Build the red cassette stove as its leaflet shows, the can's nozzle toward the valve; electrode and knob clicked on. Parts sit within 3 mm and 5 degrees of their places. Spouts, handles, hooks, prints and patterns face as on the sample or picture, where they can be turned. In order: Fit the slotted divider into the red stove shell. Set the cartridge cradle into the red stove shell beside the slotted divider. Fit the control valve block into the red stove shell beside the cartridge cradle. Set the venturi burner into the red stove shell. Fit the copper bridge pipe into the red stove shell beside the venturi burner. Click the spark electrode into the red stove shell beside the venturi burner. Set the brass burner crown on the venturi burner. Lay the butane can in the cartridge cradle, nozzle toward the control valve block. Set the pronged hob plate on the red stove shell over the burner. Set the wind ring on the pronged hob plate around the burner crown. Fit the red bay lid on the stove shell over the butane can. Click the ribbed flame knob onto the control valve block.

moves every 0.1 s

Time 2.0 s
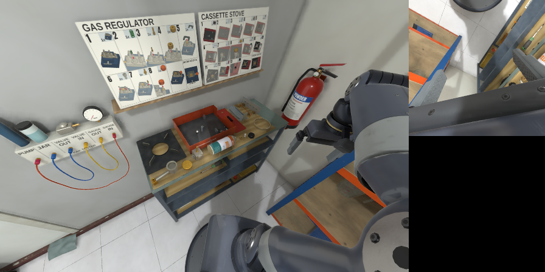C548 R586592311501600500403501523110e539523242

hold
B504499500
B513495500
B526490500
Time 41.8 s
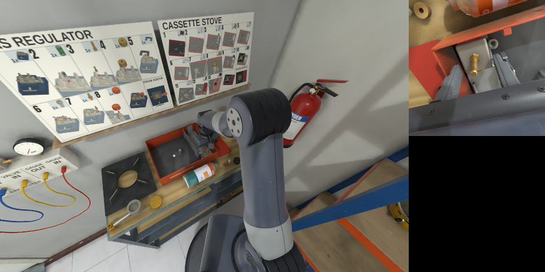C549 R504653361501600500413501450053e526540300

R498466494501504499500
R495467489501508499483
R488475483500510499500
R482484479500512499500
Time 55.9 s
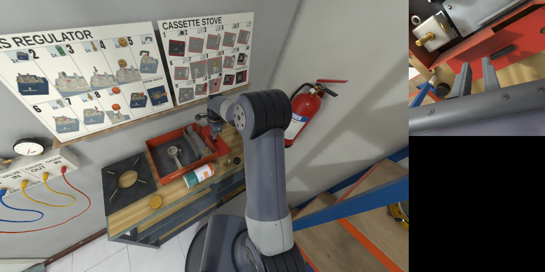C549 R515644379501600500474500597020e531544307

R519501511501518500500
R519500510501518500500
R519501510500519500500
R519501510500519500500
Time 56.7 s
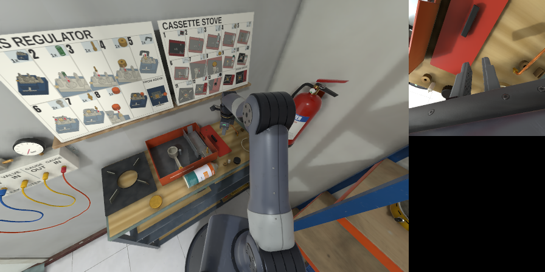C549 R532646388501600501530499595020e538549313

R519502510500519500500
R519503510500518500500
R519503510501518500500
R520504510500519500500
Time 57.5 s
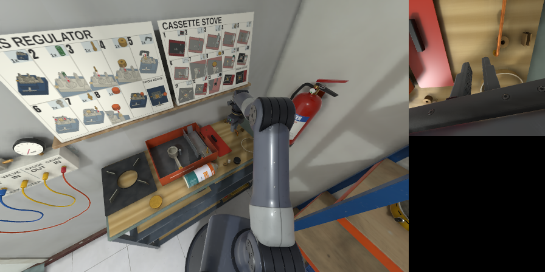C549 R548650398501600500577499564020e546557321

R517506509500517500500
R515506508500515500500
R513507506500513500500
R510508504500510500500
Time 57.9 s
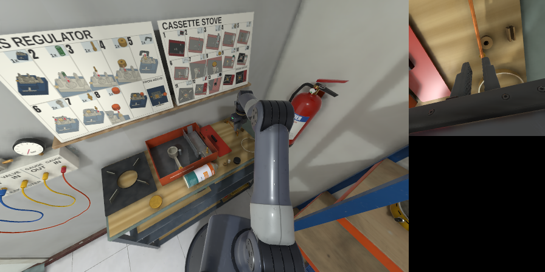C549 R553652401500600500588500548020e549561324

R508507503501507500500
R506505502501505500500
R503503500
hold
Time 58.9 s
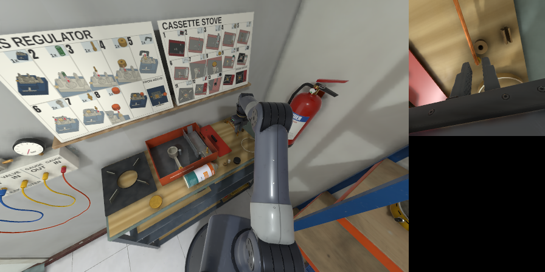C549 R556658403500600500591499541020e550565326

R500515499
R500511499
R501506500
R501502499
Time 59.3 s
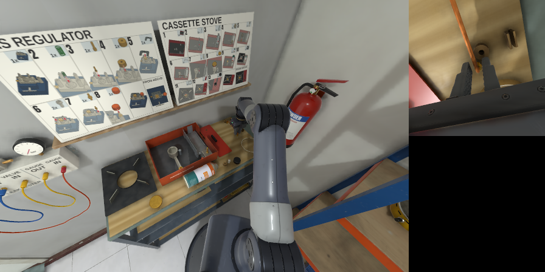C549 R556663403500600500591499541020e550567327

hold
R500499499
R500499499500500500481
hold
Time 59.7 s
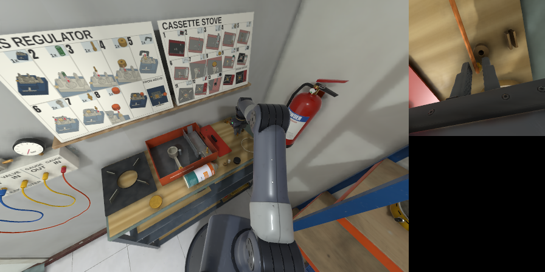C549 R556663403500600501591499541018e550567327

hold
hold
hold
hold
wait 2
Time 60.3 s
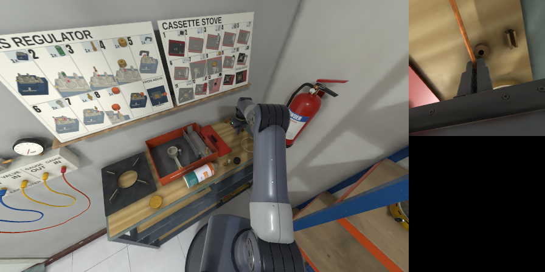C549 R556663403500600500591499541005e550567327

R501493499
R500486498
R497481495500497500500
R493480492500493500500
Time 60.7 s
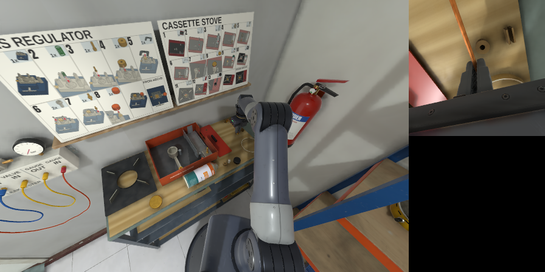C549 R555658402500600500591499542005e550564326

R488480486500489500500
R484483482500487500500
R480484479500484500500
R479486478500482501500
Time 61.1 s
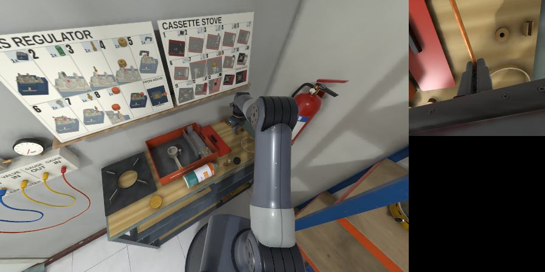C549 R547650394501600501579499562005e546555319

R479487477500481501500
R479488476500482500500
R478489476500482500500
R478489477500482501500
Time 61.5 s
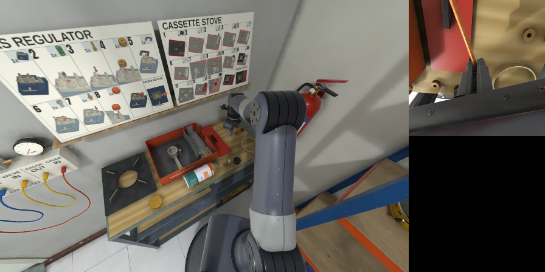C549 R538646384500600501559499581005e542547311

R478490477500482501500
R478490477500481500500
R478491476500481500500
R479491476500482500500
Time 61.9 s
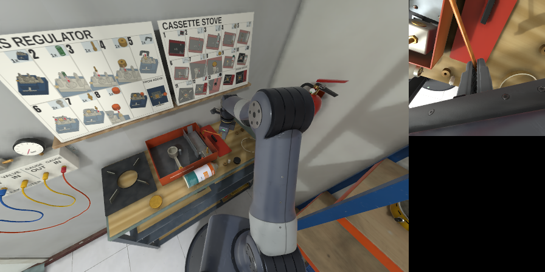C549 R528642374500600501533499594005e538541304

R480492476500482500500
R480493476499482500500
R480494476499482500500
R480495476499482500500
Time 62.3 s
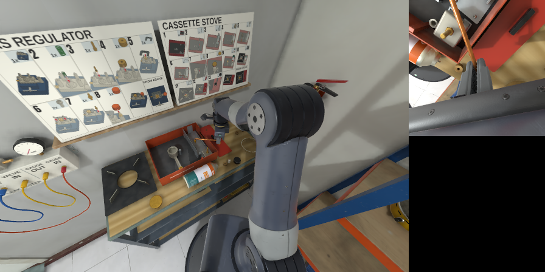C549 R519640364501600500507500600005e535536296

R480495476499481501500
R480495477499481501500
R479497478500482500500
R479499480500482500500
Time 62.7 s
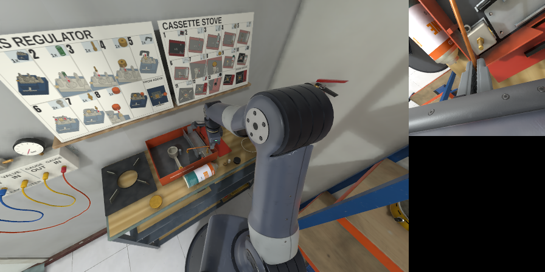C549 R510638355501600500478500598005e532533290

R479501485500483501500
R481505489500484501500
R483511494500486500500
R486515498500488500500
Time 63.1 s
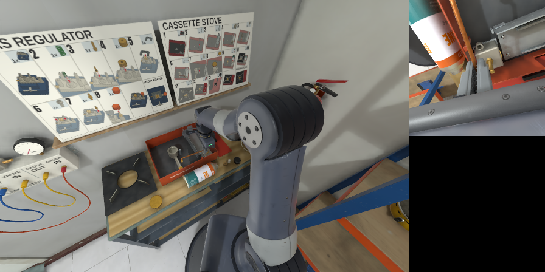C549 R501642351501600500457500590005e528533289

R490517500501492500500
R493519499501496500500
R496515499
R499509499
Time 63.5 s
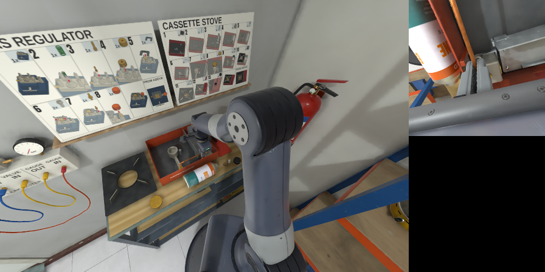C549 R499649351501600501451500587005e525536293

R501503499
hold
hold
R501502500
R500504500
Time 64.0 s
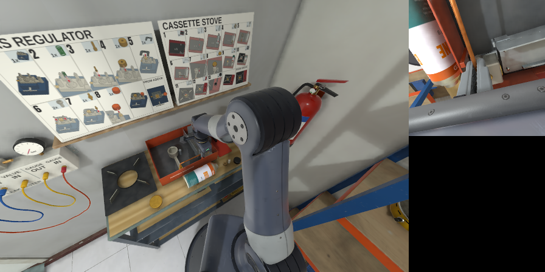C549 R499650351501600501452500588005e525536293

R500505499
R501504499
R502503499
R502503500
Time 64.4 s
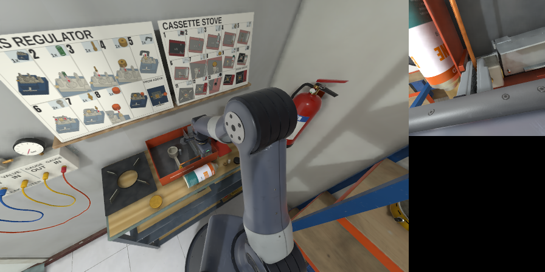C549 R498652351501600501452500587005e524537294

R503503500
R503504501
R503503500501500500500
hold
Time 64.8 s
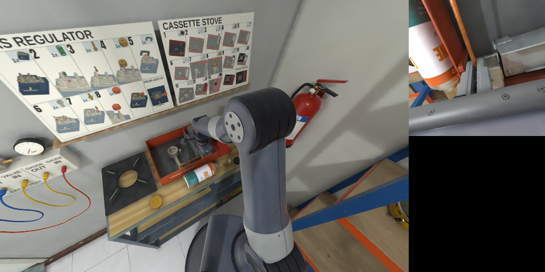C549 R499653351500600501452499587005e524537295

hold
hold
R502503500
R502505500
R502507500
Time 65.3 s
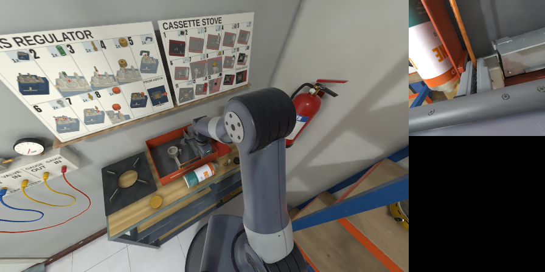C548 R499654351500600501451499587005e524538295

R503507500
R503507501
R503508501
hold
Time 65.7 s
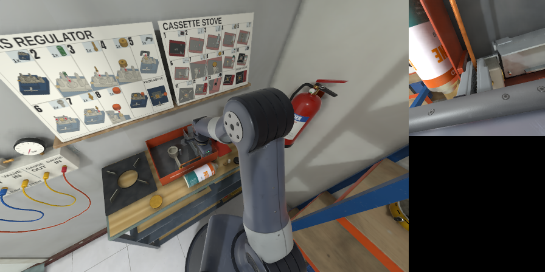C548 R499654352500600501452499587005e524538296

hold
R502506500
R501503499
R501501499
R501500499500500500510
R501499500500500500504
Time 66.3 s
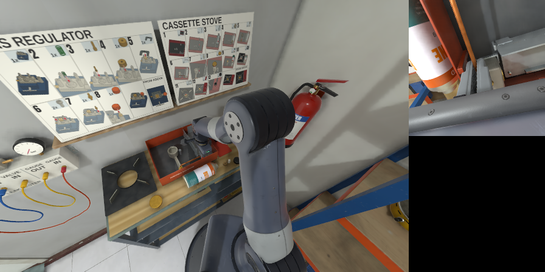C549 R499654351500600501451499587008e524538295

hold
hold
hold
hold
R501493499
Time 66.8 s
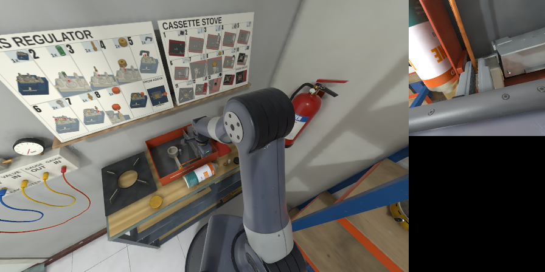C549 R499654351500600501451499587008e524538295

R502485499
R504480499
R506479499500501500500
R511482494499502501500
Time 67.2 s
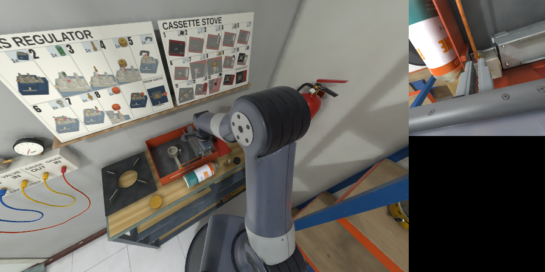C549 R500646351500600501452499588008e526535291

R519487489499503501520
R529493489499505502500
R538498492499507502500
R545503497499508502500
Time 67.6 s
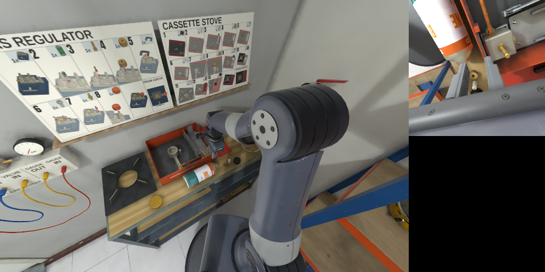C549 R514643347497600500460499592028e533531286

R548507500499509502500
R546511502499509501500
R540513503500507501500
R531515503500506501500
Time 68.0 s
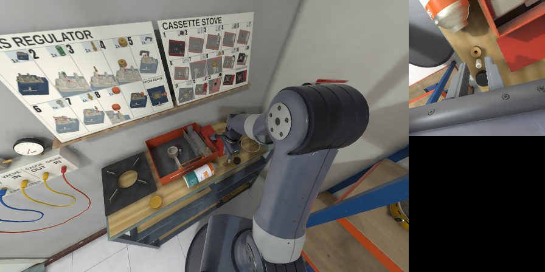C549 R532649348494600499471499596028e540531288

R523515502500505501500
R514513501
R508511500500501500500
hold
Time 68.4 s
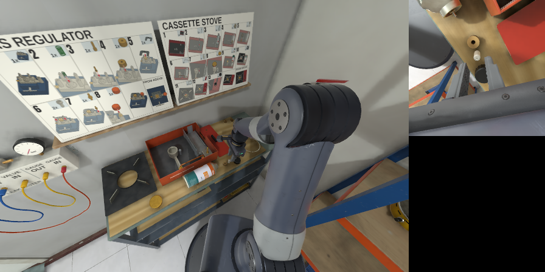C549 R537654349493600499475499597028e543533293

hold
hold
R500508500
R500516500
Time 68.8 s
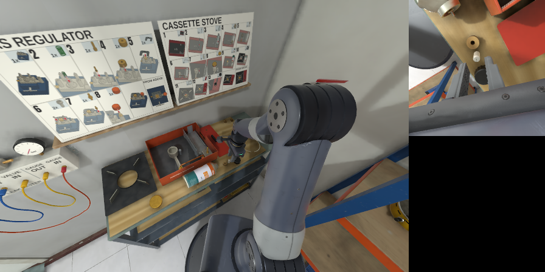C549 R537656349493600499475499597028e543534294

R499519499
R499518499
R499514499
R499509500
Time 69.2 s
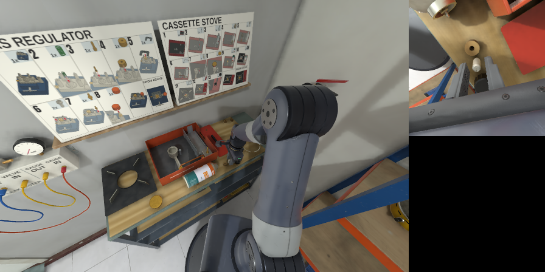C549 R536663349493600499475499597028e543537299

hold
hold
R501499499500500500472
hold
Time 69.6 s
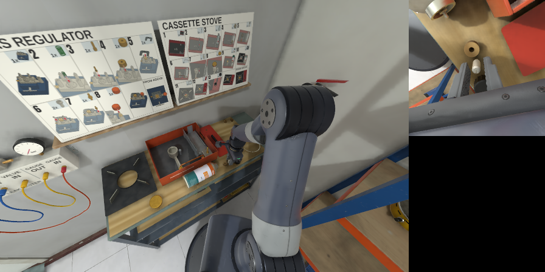C549 R536664349493600499475499597020e543538300

hold
hold
hold
hold
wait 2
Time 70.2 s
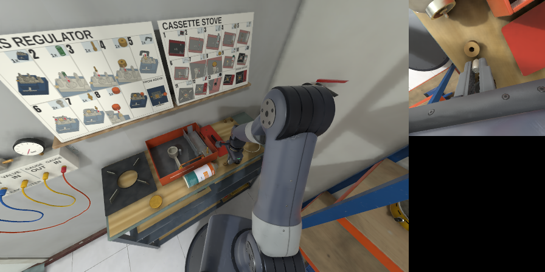C549 R536664349493600499475499597011e543538300

R501493499
R500485499
R494478499
R486473499
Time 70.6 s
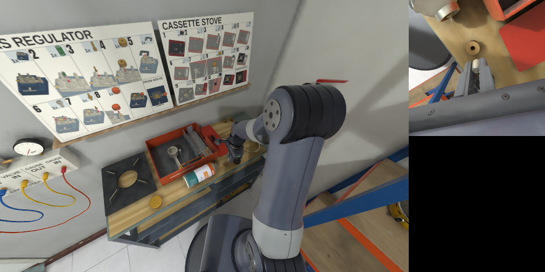C549 R535657349493600499475499597011e542535296

R475468498
R466467498499500500500
R458469499
R455473501
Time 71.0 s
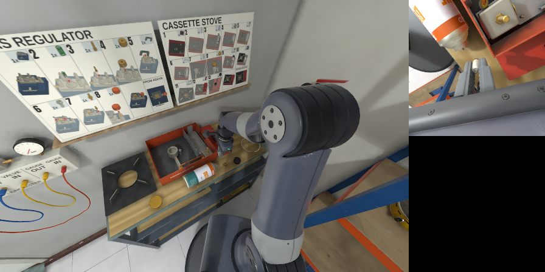C549 R519644349494600498475500597011e537531288

R452480504
R450489508
R449498513
R448504516501500501500
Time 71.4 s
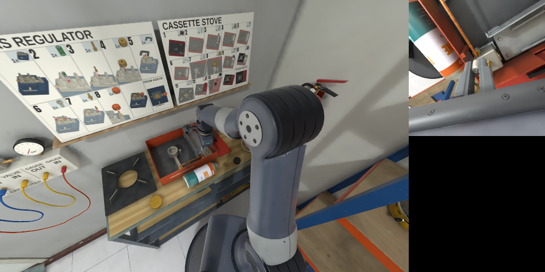C549 R497640353494600498475500597011e529533290

R449509517
R451510517
R455512516
R462512514
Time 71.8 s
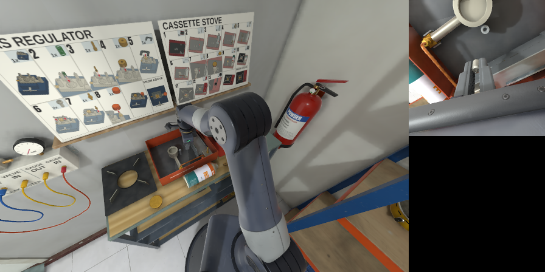C549 R476645361494600499475500597011e518542298

R471512511
R479512508
R488510505
R494507503
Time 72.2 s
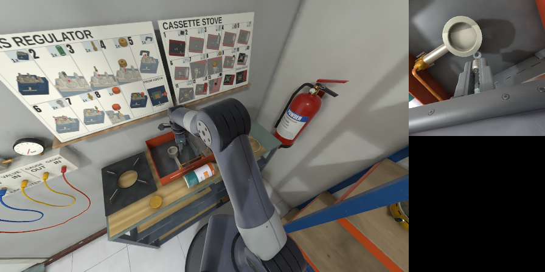C549 R468650364493600499475499597011e511548303

R498503501
hold
hold
hold
R500501499
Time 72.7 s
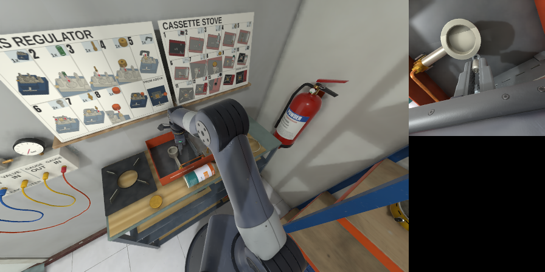C549 R468650364493600499475499597011e511549304

R499503498
R500504498
R501503499
R501503499
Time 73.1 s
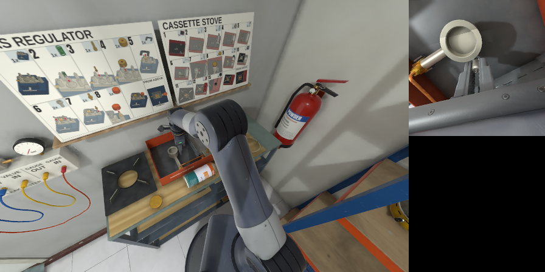C549 R467652364493600499475499597011e510550304

R500503499
R500504499
R501504500
R501504500
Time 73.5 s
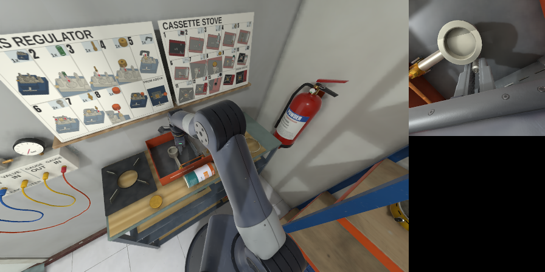C549 R467654364493600499475499597011e510551305

R501503499
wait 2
R501504499
R501506499
R501509499
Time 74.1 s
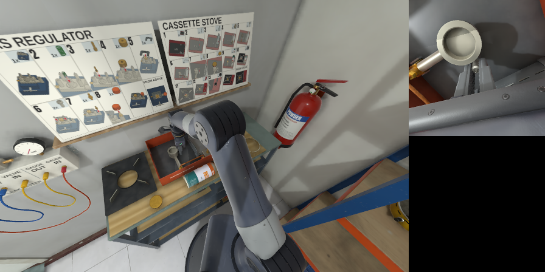C548 R467655364493600499475499597011e509551306

R501512499
R501513499
R501515499
hold
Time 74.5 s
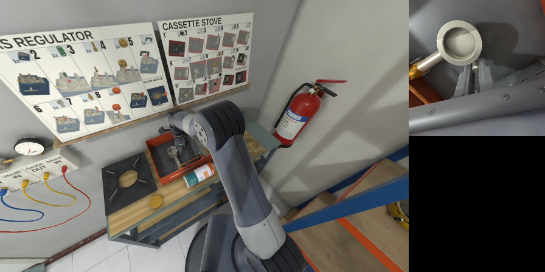C548 R467655365493600500475499597011e509551306

hold
R501510499
R501505499500500500500
R501501499
R501498499
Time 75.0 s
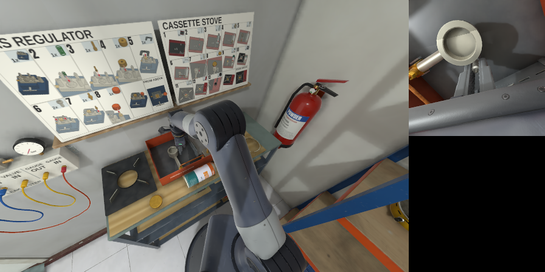C549 R467655364493600500475499597011e509551305

R501497499
hold
hold
R501498499
R501499499500500500510
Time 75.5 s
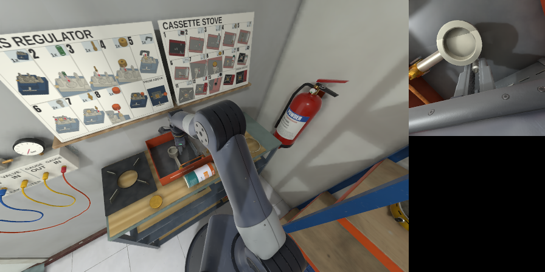C549 R467655364493600499475499597011e510551305

R501499499500500500508
hold
hold
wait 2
R503492500
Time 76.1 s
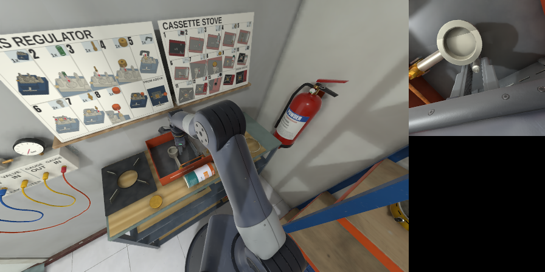C549 R467655364493600499475499597019e510551305

R505483500
R503479498
R499479493
R494483484
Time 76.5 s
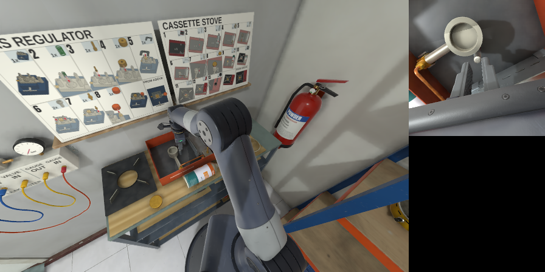C549 R468647363493600499475499597019e511547302

R490487475501499500540
R485492464501499501540
R482494456500499501540
R481496452500499501540
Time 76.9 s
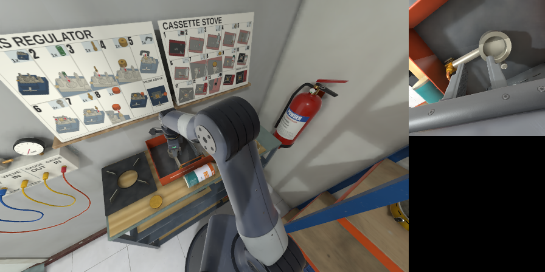C549 R462643349492600500474498596038e511541293

R480498450500499501500
R480499450500499502500
R480499450500498502500
R481500450
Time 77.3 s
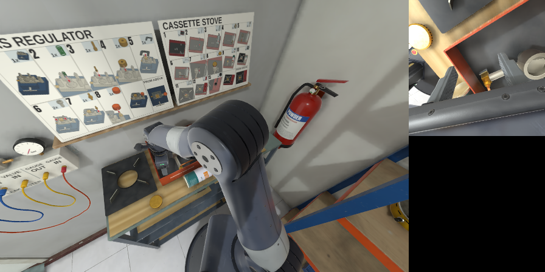C549 R452643327490599501472497596069e510536281

R482502453500499501500
R485506456
R490510462499500501500
R495517467498501500500
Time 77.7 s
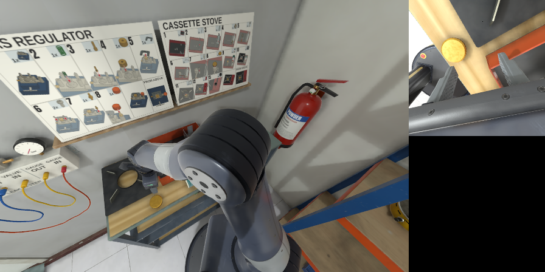C548 R446645311489599501471496596069e507534274

R500523471498502500500
R503525478498503500500
R504523484
R503518491499502500500
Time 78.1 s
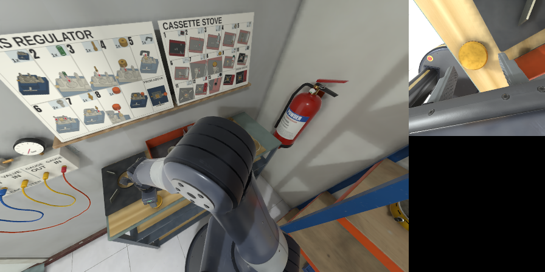C548 R446656299489599499474499597069e503536273

R501512495
R501506497
R501502499
hold
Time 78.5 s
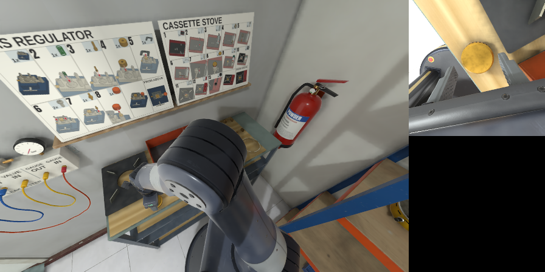C548 R446659297489599498475499597069e501538273

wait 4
R500499501
hold
hold
hold
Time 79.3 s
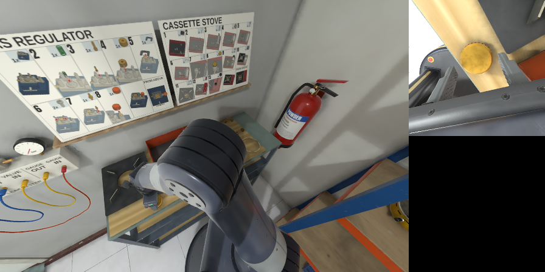C548 R446659298489599498475499597069e501538273

R501505500
R500511499
R500513499
R499512500
